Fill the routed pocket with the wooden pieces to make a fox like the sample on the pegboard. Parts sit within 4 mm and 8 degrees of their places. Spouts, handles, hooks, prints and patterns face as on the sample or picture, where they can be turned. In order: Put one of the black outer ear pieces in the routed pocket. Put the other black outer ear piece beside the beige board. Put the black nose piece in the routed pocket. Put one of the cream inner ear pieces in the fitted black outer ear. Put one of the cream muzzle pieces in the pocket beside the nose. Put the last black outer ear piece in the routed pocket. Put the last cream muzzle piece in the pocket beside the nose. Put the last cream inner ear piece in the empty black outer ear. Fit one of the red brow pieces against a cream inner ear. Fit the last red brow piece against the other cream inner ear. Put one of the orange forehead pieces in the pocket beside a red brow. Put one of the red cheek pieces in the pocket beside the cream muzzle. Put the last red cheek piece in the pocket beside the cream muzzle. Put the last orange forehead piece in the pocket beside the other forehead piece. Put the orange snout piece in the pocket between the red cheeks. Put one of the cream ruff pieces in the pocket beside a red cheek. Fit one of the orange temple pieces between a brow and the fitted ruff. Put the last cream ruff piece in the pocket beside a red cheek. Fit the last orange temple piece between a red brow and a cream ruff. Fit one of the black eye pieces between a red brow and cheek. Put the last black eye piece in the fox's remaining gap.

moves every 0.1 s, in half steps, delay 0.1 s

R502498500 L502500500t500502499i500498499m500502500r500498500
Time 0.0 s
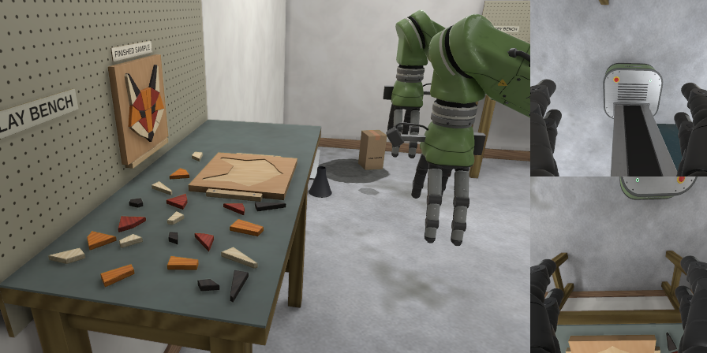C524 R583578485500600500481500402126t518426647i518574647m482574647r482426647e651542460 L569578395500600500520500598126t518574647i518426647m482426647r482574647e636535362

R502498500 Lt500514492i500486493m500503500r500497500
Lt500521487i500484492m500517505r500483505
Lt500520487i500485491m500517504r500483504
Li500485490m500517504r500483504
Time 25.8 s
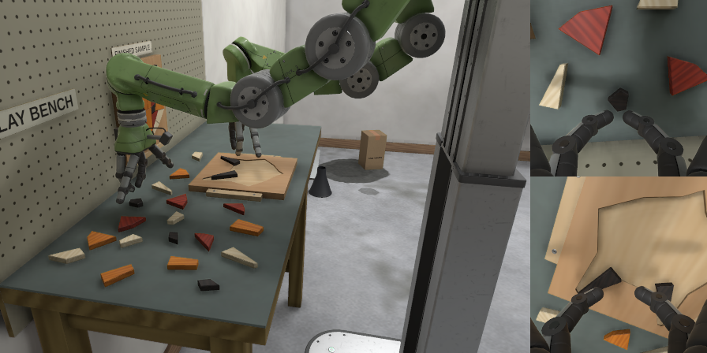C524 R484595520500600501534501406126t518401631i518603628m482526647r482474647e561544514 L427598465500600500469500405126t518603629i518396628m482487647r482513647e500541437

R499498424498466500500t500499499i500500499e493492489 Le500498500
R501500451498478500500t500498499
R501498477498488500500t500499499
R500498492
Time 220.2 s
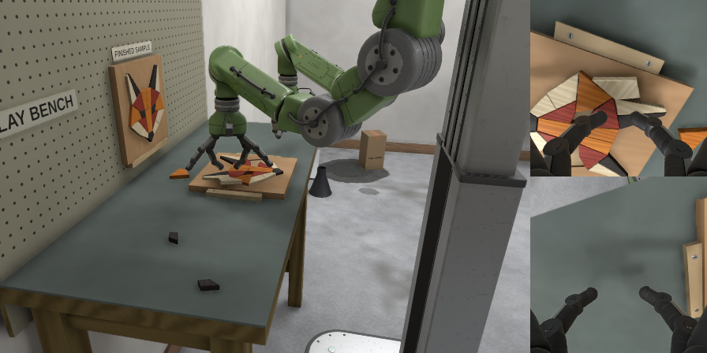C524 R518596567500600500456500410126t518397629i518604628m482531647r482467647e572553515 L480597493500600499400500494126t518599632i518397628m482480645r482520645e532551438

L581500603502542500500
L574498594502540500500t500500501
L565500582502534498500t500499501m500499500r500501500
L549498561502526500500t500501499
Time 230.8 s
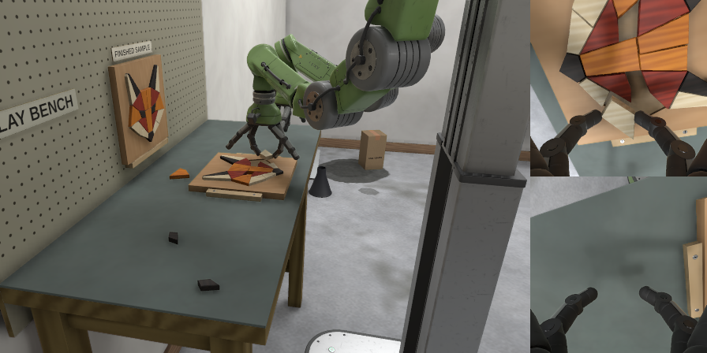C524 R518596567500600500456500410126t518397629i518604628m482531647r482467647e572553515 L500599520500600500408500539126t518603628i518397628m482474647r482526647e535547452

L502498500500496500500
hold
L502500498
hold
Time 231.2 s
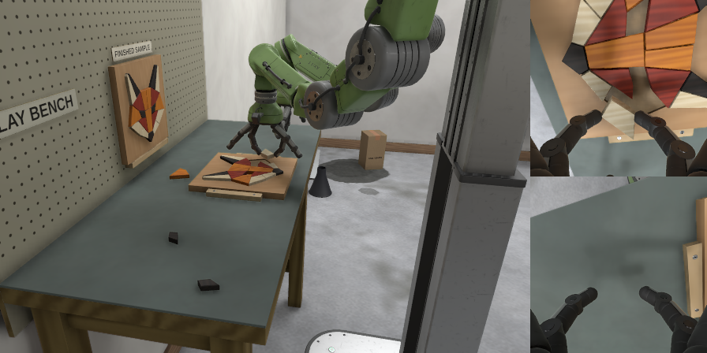C524 R518596567500600500456500410126t518397629i518604628m482531647r482467647e572553515 L501598521500600500406500534126t518603628i518397628m482474647r482526647e535547452

L501504496502502498500
L499510496503502497500
L499514496503502497500
L501516496
L502514498
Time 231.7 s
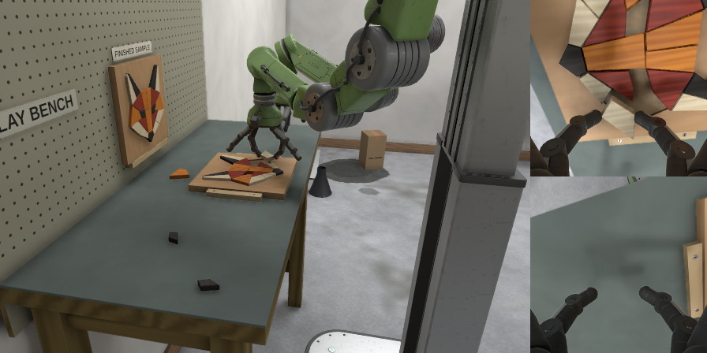C524 R518596567500600500456500410126t518397629i518604628m482531647r482467647e572553515 L501600520502600501407501536126t518603628i518397628m482474647r482526647e535548452

L501510496
L501504494
L500502490
L500502490
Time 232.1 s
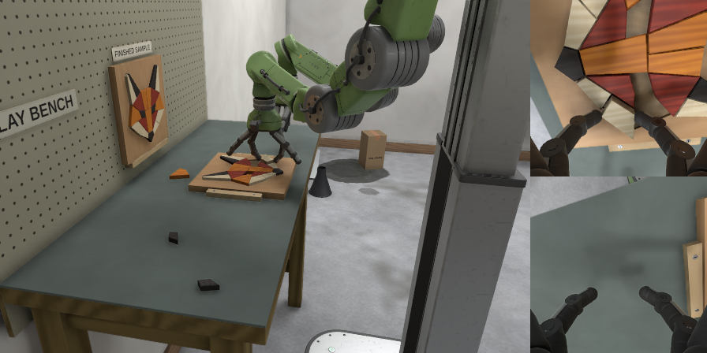C524 R518596567500600500456500410126t518397629i518604628m482531647r482467647e572553515 L501603520502600502407501536126t518603628i518397628m482474647r482526647e535549451

hold
L499500496
L500500498
L502502498
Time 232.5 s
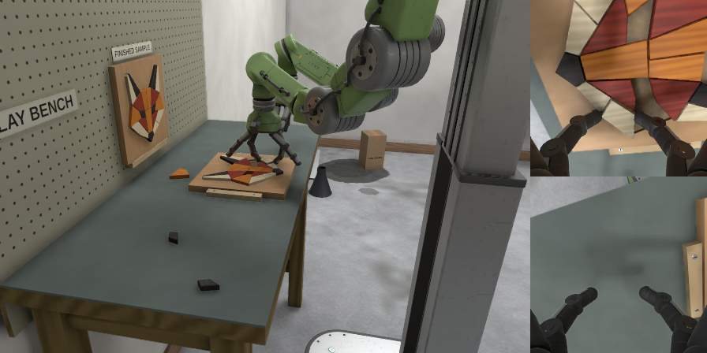C524 R518596567500600500456500410126t518397629i518604628m482531647r482467647e572553515 L500603519502600502407501536126t518603628i518397628m482474647r482526647e535549450

hold
hold
L502500500
hold
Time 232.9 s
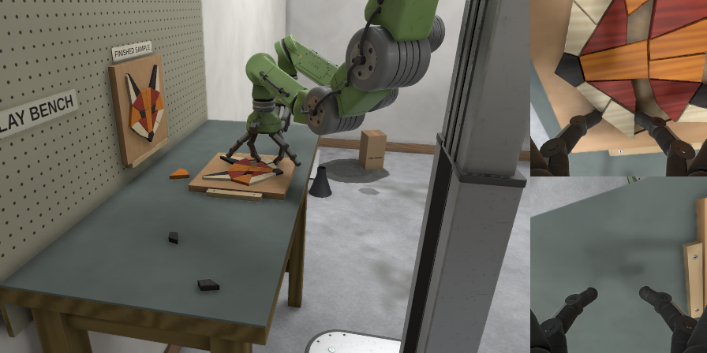C524 R518596567500600500456500410126t518397629i518604628m482531647r482467647e572553515 L500604519502600502407501536126t518603628i518397628m482474647r482526647e535549450

hold
hold
Lm500495500r500505500
hold
Lm500495500
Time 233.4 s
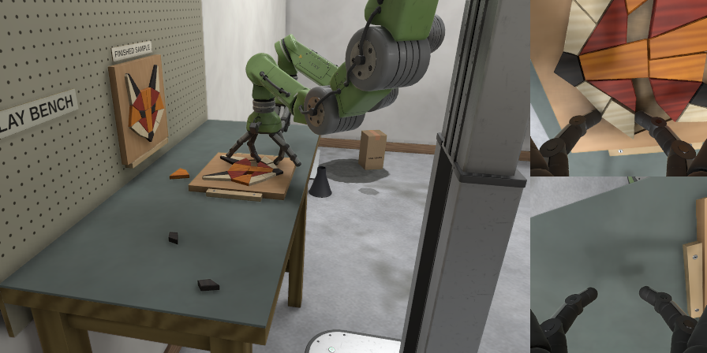C524 R518596567500600500456500410126t518397629i518604628m482531647r482467647e572553515 L500604519502600502407501536126t518603628i518397628m482472647r482527647e535549450

Lr500504500
Lm500499500r500501500
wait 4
Rt500502501 L502490498t500498502
R499498496 L501482496
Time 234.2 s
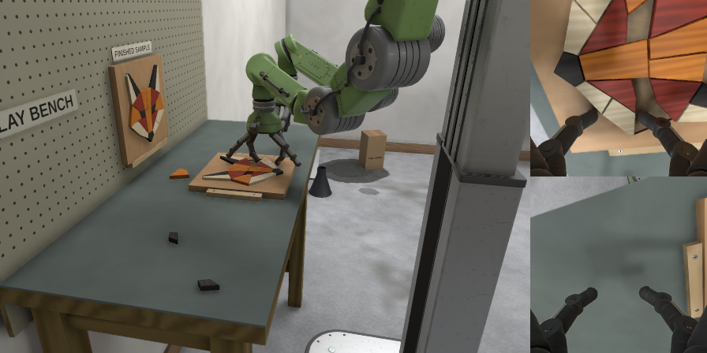C524 R518596567500600500456500410126t518397629i518604628m482531647r482467647e572553515 L500604519502600502407501536126t518603628i518397628m482469647r482531647e535549450

R487498487 L498474490500492500500t500498501
R472500474t500502501 L491470479498478500500
R450500458 L478470456498450500500
R428500444t500501500 L464476430498420498500t500499501
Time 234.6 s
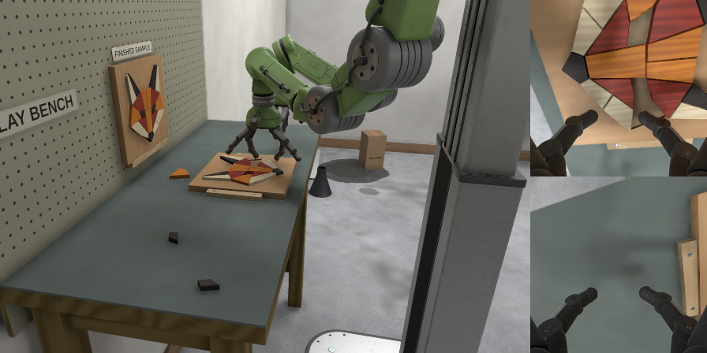C524 R515596564500600500456500410126t518399630i518604628m482531647r482467647e572553516 L500599517502600502404501529126t518601630i518397628m482469647r482531647e535548449

R411500432 L454484412498396498500t500499501
R403502423 L450490405498386498500t500499500
R400502420t500501501 L449496403498384498500t500501500
R400500420 L449498403496386499500t500500499
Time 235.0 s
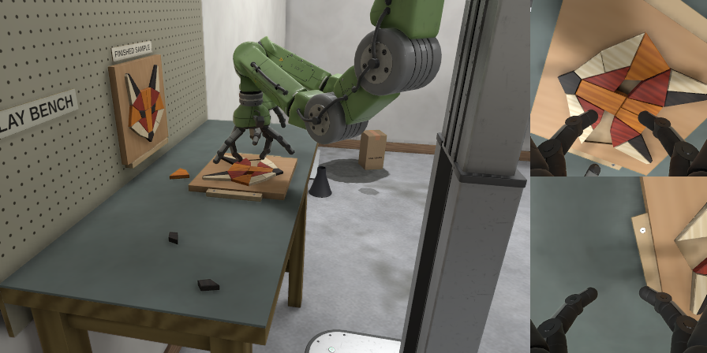C524 R498597552500600501456501410126t518401630i518604628m482531647r482467647e564554518 L491596502502600502407502464126t518600631i518397628m482469647r482531647e535551441

R400500420 L452500404496388499500t500499501
R398500420 L452500406496388501500t500499500
R398502420 L452500406498388500500t500499501
R398500422 L450500407498390500500t500500499
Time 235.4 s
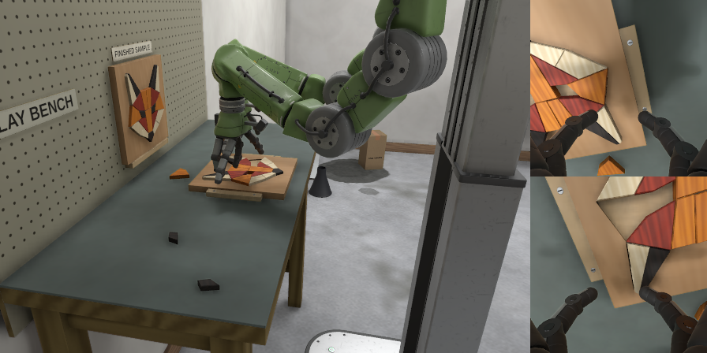C524 R477597536501600501456501410126t518402631i518604628m482531647r482467647e550553518 L480595482501600501462502408126t518599631i518397628m482469647r482531647e535554432

R398500422 L451502409498390498500
R401500424 L451502409498390498500
R408500428 L453504408498390500500t500499501
R421500440 L453504408496390501500t500499501
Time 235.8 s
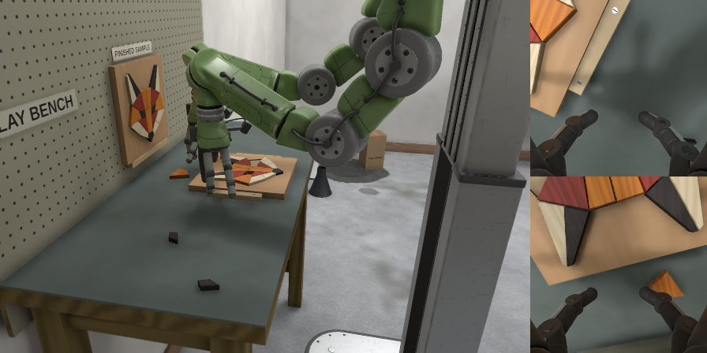C524 R456598520501600501456501410126t518402631i518604628m482531647r482467647e532548515 L470596463501600501539501408126t518599630i518397628m482469647r482531647e534556427

R443498455 L453504408496388501500
R463498471 L455504410498390500500
R483498487 L459506417498400500500
L464504430498414500500
